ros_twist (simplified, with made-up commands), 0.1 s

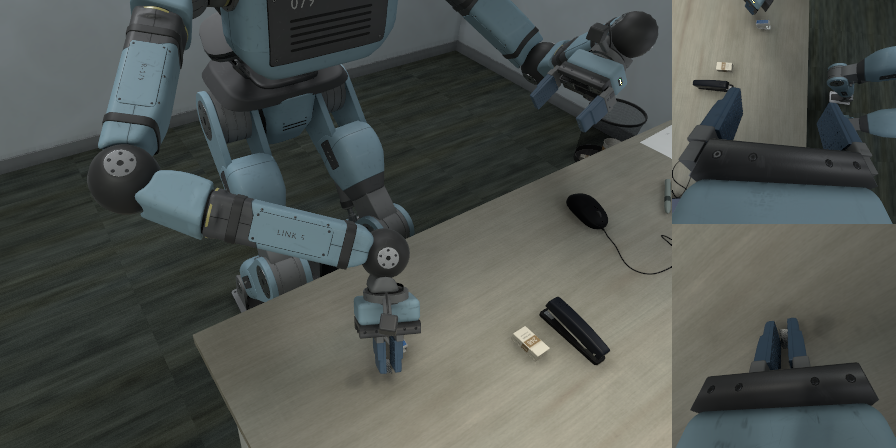R 711 -249 39, 52 -24 -82, -43 -90 0, 12. L 578 199 294, 1 -79 -61, -99 6 -9, 94. Camera 1046 -587 751, -61 42 -67, 54 84 3

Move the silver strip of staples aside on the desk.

right_twist: {linear: {x: -0.044, y: -0.038, z: -0.009}, angular: {x: -0.01, y: 0.00, z: 0.90}}
right_gripper: {position: 0.010}
left_twist: {linear: {x: 0.000, y: 0.000, z: 0.000}, angular: {x: 0.00, y: 0.00, z: 0.00}}
left_gripper: {position: 0.094}
